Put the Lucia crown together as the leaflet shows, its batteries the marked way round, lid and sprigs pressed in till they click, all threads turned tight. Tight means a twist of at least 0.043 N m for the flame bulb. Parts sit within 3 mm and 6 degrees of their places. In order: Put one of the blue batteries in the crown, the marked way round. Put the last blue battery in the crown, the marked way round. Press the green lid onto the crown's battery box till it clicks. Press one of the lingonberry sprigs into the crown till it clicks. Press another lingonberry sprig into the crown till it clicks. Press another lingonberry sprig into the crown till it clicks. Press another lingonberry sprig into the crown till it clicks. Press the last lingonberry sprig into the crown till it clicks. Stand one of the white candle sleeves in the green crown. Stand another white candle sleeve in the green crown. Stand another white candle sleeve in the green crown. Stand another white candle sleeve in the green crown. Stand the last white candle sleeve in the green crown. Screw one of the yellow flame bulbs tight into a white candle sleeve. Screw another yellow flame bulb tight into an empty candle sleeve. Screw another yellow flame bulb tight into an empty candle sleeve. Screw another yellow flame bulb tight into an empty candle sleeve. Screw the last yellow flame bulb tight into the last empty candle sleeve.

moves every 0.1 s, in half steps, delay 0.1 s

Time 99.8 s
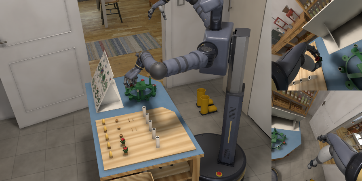C533 R530673750500600500407500536096t515488623i521606624m504606625r487607622l472604602e604657796 L478750652500600500596500529024t516472624i524434625m506434625r490458556l478458551e519687581

L484516624502542500500e466502581
L478522624502542500500e471508584
L473528620500540502500
L469538613500534502500
L470546590502528502500
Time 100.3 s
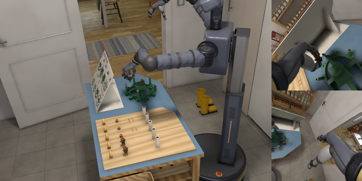C533 R530674750500600500407500536096t515488623i521606624m504606625r487607622l472604602e604657796 L473756689500600499599500487024t516472624i524434625m506434625r490458556l478458551e509690610

L475552565502520502500
L483550536502514502500
L491542516502508502500
L495532503e500510508
L498524498e500506502
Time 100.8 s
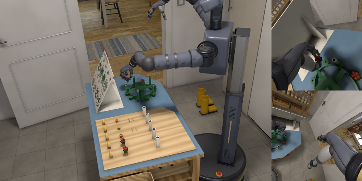C533 R530674750500600500407500536096t515488623i521606624m504606625r487607622l472604602e604657796 L468767702500600500596500473024t516472624i524434625m506434625r490458556l478458551e508697618

L498514498500500500500
L498510498
L500506498
hold
hold
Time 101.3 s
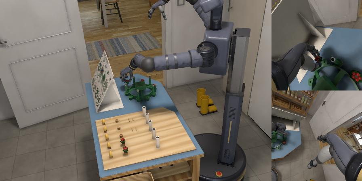C533 R530674750500600500407500536096t515488623i521606624m504606625r487607622l472604602e604657796 L468772702500600500596500472024t516472624i524434625m506434625r490458556l478458551e508698619

hold
L502512500
L502524500t501473490m499514495r499499499
L502522500
L500512500
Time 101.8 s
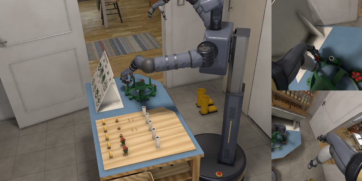C533 R530674750500600500407500536096t515488623i521606624m504606625r487607622l472604602e604657796 L468775702500600500596500473023t515472624i524434625m506434625r490457556l478458551e508701619

L500510500
L502510500
L502512500
L500514500
hold
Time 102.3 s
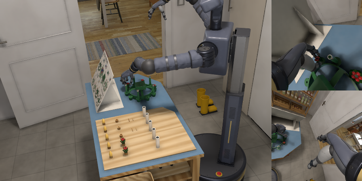C533 R530674750500600500407500536096t515488623i521606624m504606625r487607622l472604602e604657796 L468778702500600500596500473023t515472624i524434625m506434625r489457556l478458551e508703620

L500502500
hold
hold
L500506500
L500510500
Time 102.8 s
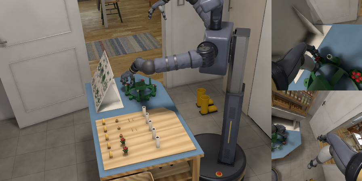C533 R530673750500600500407500536096t515488623i521606624m504606625r487607622l472604602e604657796 L468779702500600500596500473023t515472624i524434625m506434626r489457556l478458551e508703620

L500512500
L500512500
L500516500
L500522500
L500526500
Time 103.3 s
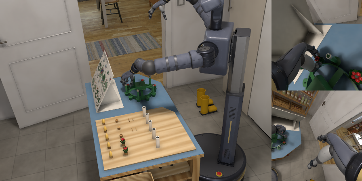C533 R531673750500600500407500536096t515488623i521606624m504606625r487607622l472604602e604657796 L468780702499600501596501473023t515472624i524434625m506434625r489457556l478458551e509704620

L500530498
Lt503472490
L500524498
L500512498e500496500
L500498498t502478493i499509497m500510496e499488496
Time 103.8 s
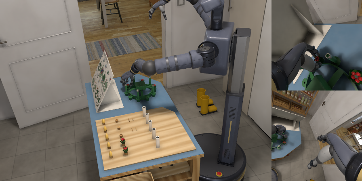C533 R531673750500600500407500536096t515488623i521606624m504606625r487607622l472604602e604657796 L468780702499600501596501472023t515472624i524435625m505434625r489457556l478458551e509704621

L500496498t501493498i499503499m500504499e499490496
Lt500501500i500499500m500499500
Lt500502500i500498500m500498500
Lt500503500i500497500m500497500
Lt500503500i500496500m500496500
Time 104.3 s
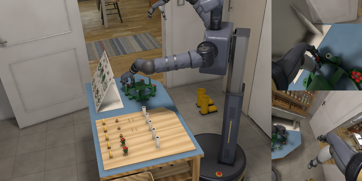C533 R530673750500600500407500536096t515488623i521606624m504606625r487607622l472604602e604657796 L468780702500600500596500472029t515475624i524432625m505432625r489457556l478458551e508703620

Lt500505500i500494500m500495500r500502504l501502503
Li500496500m501496500r500501504l500501503
Lt500502500r500502507l501502505
Ll500501503
Lr500500504l500500502
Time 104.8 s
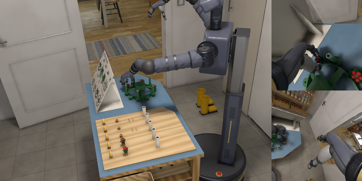C533 R530673750500600500407500536096t515488623i521606624m504606625r487607622l472604602e604657796 L468780702500600500596500472038t515480624i524427625m506427625r490459561l478460555e508703620

Lr500500502l500500502
Lr500500502
Lr500500502
Ll501500501
L500496500t500501500i500499500m500499500l501500501
L500480500
L502462498l500501501
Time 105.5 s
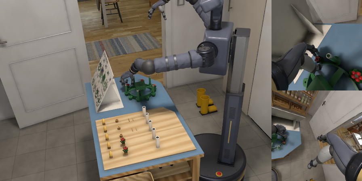C533 R530674750500600500407500536096t515488623i521606624m504606625r487607622l472604602e604657796 L468779702500600500596500473039t515480624i524426625m506426625r490459566l479460559e508702620

L504440491500496500500
L510426479500492500500l500500501
L518420449500486500500e501450449
L529426418500480500500
L532436393500476500500
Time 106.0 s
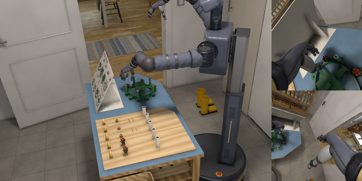C533 R530674750500600500407500536096t515488623i521606624m504606625r487607622l472604602e604657796 L470764696499600500598501478040t515480624i524426625m506426625r490459566l478461560e508694613

L531450381500474498500
L528462373500470498500e533480399
L525472370500466498500e542482399
L520478367498466498500e549488404
L516484366498464498500e555496406
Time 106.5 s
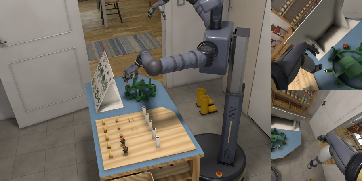C533 R530674750500600500407500536096t515488623i521606624m504606625r487607622l472604602e604657796 L478750661499600501600501508040t515481624i524426625m506426625r490459566l478461560e519687581

L510488365500462498500
L505492364500462498500
L501494363500462500500
L497498364498462500500
L493502364498462498500
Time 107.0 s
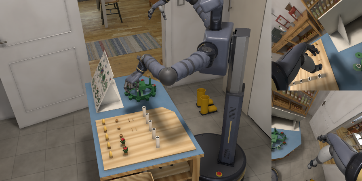C533 R530673750500600500407500536096t515488623i521606624m504606625r487607622l472604602e604657796 L480747624499600501591501541040t515481624i524426625m506426625r490459566l478461560e537690558

L487504366500462498500e567510451
L483508366500464500500e559508463
L480510369498466500500
L474516371498466500500
L468520372500468500500
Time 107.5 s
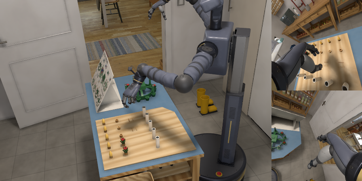C533 R530673750500600500407500536096t515488623i521606624m504606625r487607622l472604602e604657796 L476749588499600500572500570040t515481624i524426625m506426625r490459566l478461560e553693548

L465530375500472500500
L462538381498474500500
L466546401498480500500
L470550429498486502500
L481548459498490502500
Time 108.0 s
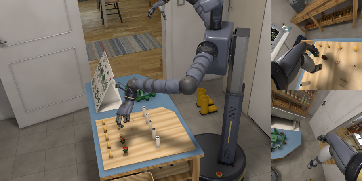C533 R530673750500600500407500536096t515488623i521606624m504606625r487607622l472604602e604657796 L467757559500600501555499584040t515481624i524426625m506426625r490459566l478461560e554694547

L488542482498492500500
L495532495500496500500
L498524500
L500516502
L502510502
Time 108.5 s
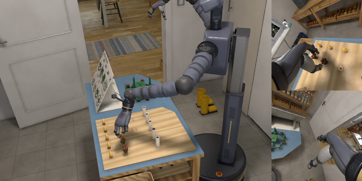C533 R530674750500600500407500536096t515488623i521606624m504606625r487607622l472604602e604657796 L464768552500600500549500587040t515481624i524426625m506426625r490459566l478461560e550695549

hold
hold
hold
L498518500
L498536500498500500500
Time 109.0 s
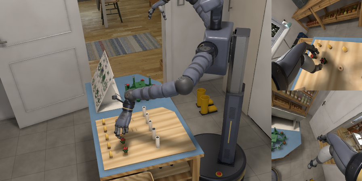C533 R530673750500600500407500536096t515488623i521606624m504606625r487607622l472604602e604657796 L464770553500600500549500587040t515481624i524426625m506426625r490459566l478461560e550695550

L500546500e482500510
L500546498t500498500i500503500m500502500
L500532500t501494500i499503500m500503499l501500499
L502518500t500498500i500502500m500502500
L500506500t501493499i499503500m500504499r500500499
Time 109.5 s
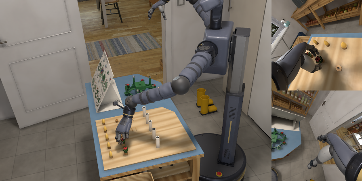C533 R530674750500600500407500536096t515488623i521606624m504606625r487607622l472604602e604656796 L464780552500600500550501587034t515477624i523428625m506428625r490459566l479461559e546696552

Lt500502500i501500500m500500501r500501500
Li500499500
Lt499499500i500504500m500503500r500500501l500500501
Lt500497500m500506499
hold
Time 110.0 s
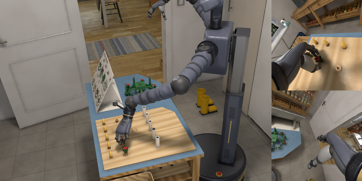C533 R530674750500600500407500536096t515488623i521606624m504606625r487607622l472604602e604656796 L464780552499600500550501587029t515475624i523432625m506432625r490460566l479461560e546696552

Lt500497500i500505500m500505500
Lt500501500i500505500m500499500
Li500501500m499500500
Lt501489498i499503499m500504498r500500498l500500499
Lt502479495i499507498m500509497r500500497l500500497
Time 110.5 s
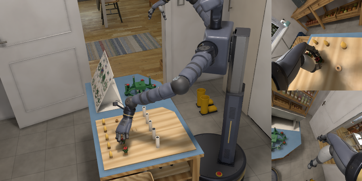C533 R530673750500600500407500536096t515488623i521606624m504606625r487607622l472604602e604656796 L464780552499600500550501587027t515476624i524434626m506434625r490460566l479461560e546696552

Lt501486497i499505498m500506498l501500497
Lt501486497i499507498m500507498r500500497
Lt501484495i499509497m500508497r500500497l501499497
Lt501482495m500509497
Lt502480494i499511497m499511496r500500497
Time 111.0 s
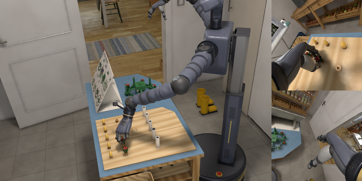C533 R530673750500600500407500536096t515488623i521606624m504606625r487607622l472604602e604656796 L464780552499600500549501587024t515473624i524435625m507434625r490460561l479460555e546696552

L502498500t502479494i498511497r500499497l500500498
L502492500l500500498
L500482502t502478493i498511497m500511496r500499497l500500498
L503464503500502500500i498512497l500499498
L506450509500504500500t502477493r500499498
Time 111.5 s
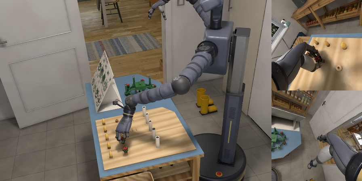C533 R530674750500600500407500536096t515488623i521606624m504606625r487607622l472604602e604656796 L464778553500600499550501587024t515473624i524435625m506435625r490459558l479460553e546695552

L519444533500508500500i498512496
L534444560500512500500t502476492m500512495r500499499l500499499
L544452591500518500500t502474491i499513495m500513495r500499499
L549462612500522500500t502473490i498514495
L545472623500526498500
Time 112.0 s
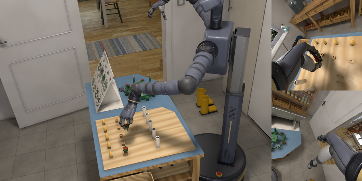C533 R530673750500600500407500536096t515488623i521606624m504606625r487607622l472604602e604656796 L474763571499600499561501579023t515473624i524435625m506435625r490458556l478458551e554693547

L540480628502528498500
L531486632502530498500
Re500500498 L525490634500532498500e447494530
L519494635500534500500e433490541
L511494635500532500500e428488554
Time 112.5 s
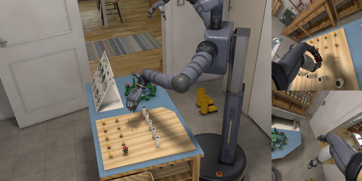C533 R530674750500600500407500536096t515488623i521606624m504606625r487607622l472604602e604656796 L482759607499600499581502558023t515473624i523435625m506435625r490457556l478458551e543692554

L507500636502532498500e421490568
L499502637502532498500e422490572
L490506635502532500500e424496584
L484508632500530500500e428500593
L475514630500528500500e434498600
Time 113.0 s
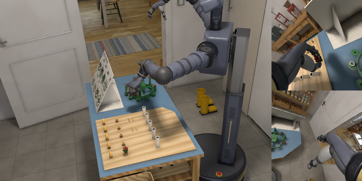C533 R530674750500600500407500536096t515488623i521606624m504606625r487607622l472604602e604657795 L481760644500600499595501532023t515473624i523435625m506435625r490457556l478458551e522691576

L470518627502524500500
L468524609502520500500
L471528584500514500500
L477530554500510502500
L486532530502506502500
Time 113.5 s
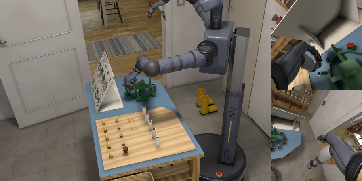C533 R530674750500600500407500536096t515488623i521606624m504606625r487607622l472604602e604656796 L474765669500600499599500517023t515473624i523435625m506435625r490457556l478458551e512693596

L494530511
L498522500
L500516498
L500510500
hold
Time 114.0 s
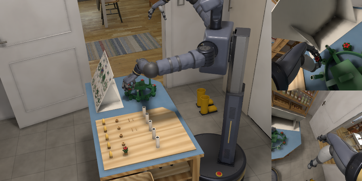C533 R530673750500600500407500536096t515488623i521606624m504606625r487607622l472604602e604656796 L472772672500600500599500515023t515473624i523435625m506435625r490457556l478458551e511697600

hold
L500500498
hold
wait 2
L500512500e498496502
L500522500
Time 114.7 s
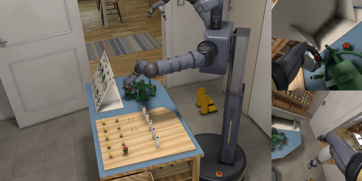C533 R530674750500600500407500536096t515488623i521606624m504606625r487607622l472604602e604656796 L472772672500600500599500515023t515473624i523435625m506435625r490457556l478458551e511697600

L500518500
L498510500t503473491m499514494
L500508500
L500510500
L500514500
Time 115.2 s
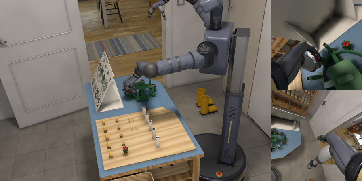C533 R530673750500600500407500536096t515488623i521606624m504606625r487607622l472604602e604657796 L472777672500600500599500515023t515473624i523435625m506435625r490457556l478458551e510699601

L500514500
L500508500
L500502500
hold
hold
L500506500
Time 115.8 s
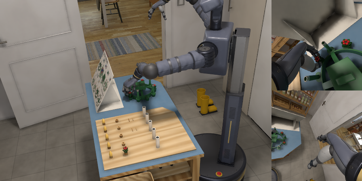C533 R530673750500600500407500536096t515488623i521606624m504606625r487607622l472604602e604657796 L472779672500600500599500515023t515473624i523435625m506435625r490457556l478458551e510700602

L500510500
L500512500
L500512500
L500518500
L500522500
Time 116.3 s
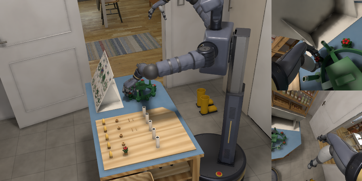C533 R530673750500600500407500536096t515488623i521606624m504606625r487607622l472604602e604657796 L472780672499600500599501515023t515473624i523435625m506435624r490457556l478458551e511701602

L500526498
L500530498i499513496
hold
L500524498
L500512498
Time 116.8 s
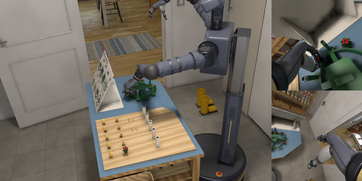C533 R531673750500600500407500536096t515488623i521606624m504606625r487607622l472604602e604657796 L472781672499600501599501515023t515474624i524436625m506436624r490457556l478458551e511702602

L500498498t502479493i498510497m500509497
L500496500t500493498i499503499m500503499
Lt500501500i500499500m500500499
Lt500502500i500498500m500498500
Lt500503500i500497500m500497500
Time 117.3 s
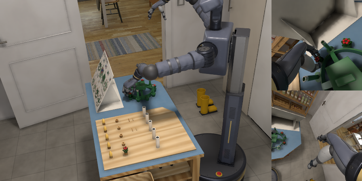C533 R530674750500600500407500536096t515488623i521606624m504606625r487607622l472604602e604657796 L472780672500600500599500515025t515475624i524435625m506435624r490457556l478458551e511701602

Lt500504500i500497500m500497500
Lt500504500i500494500m500494500r500500503l500502504
Lr500501504l500501503
Lr500502507l501502506
Lr500501504l500500503
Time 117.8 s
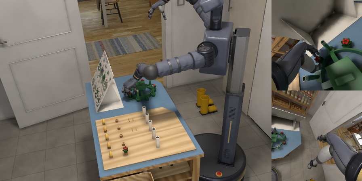C533 R530673750500600500407500536096t515488623i521606624m504606625r487607622l472604602e604657796 L472780672500600500599500515037t515480624i524428625m506427625r490458559l478459554e511701602

Lr500500504l500500503
Lr500500502l500500502
Lr500500502
Lr500500502
Lr500500502l501500501
L500496498i500499500m501499500r500501501
L500482500r500501501e500486498
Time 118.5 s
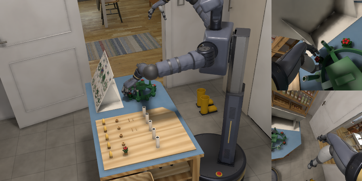C533 R530673750500600500407500536096t515488623i521606624m504606625r487607622l472604602e604657796 L472780672500600500599500515038t515480624i524427625m506427625r490459566l479460559e511701601

L500464500l500501501e499476496
L505444493e502470483
L508428482e507464468
Re500500500 L517422457e517458445
L528424429e530460422
